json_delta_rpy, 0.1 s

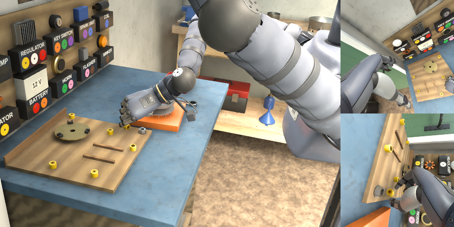R 588 -34 39, 57 -37 -73, 55 84 0, 14, tips 15 25 124, 15 65 126, 6 44 67, -10 40 60, -21 40 54. L 580 119 443, 0 0 -100, -100 -9 0, 96, tips 15 12 123, 21 -106 124, 4 -106 125, -13 -107 122, -28 -104 102. Base. Camera 331 877 570, 12 -88 -46, -98 -17 6

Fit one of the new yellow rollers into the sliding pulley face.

{"right": {"position": {"x": 0.1, "y": 0.1, "z": 6.5}, "rotation": {"roll": 1.8, "pitch": 2.3, "yaw": -5.8}, "grip": 0.16, "little": {"little_x": -0.1, "little_y": -1.1, "little_z": 0.5}}}
